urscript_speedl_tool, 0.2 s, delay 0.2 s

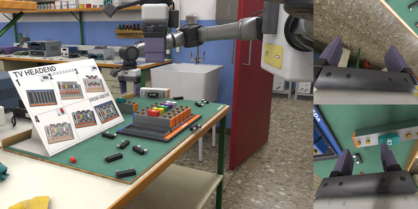R -125 298 1407, 1 100 -1, -88 1 47, 60. L -1 65 692, 0 100 0, 6 0 100, 94. Base. Camera 417, 0 25 97, 100 1 0

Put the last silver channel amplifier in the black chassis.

speedl(in_tool([0.006, 0.058, 0.018, 0.00, 0.00, 0.00]), a=5) # right
rq_move(91) # right
speedl(in_tool([0.000, 0.000, 0.000, 0.00, 0.00, 0.00]), a=5) # left
rq_move(0) # left
set_base([0.000, 0.000, 0.00])
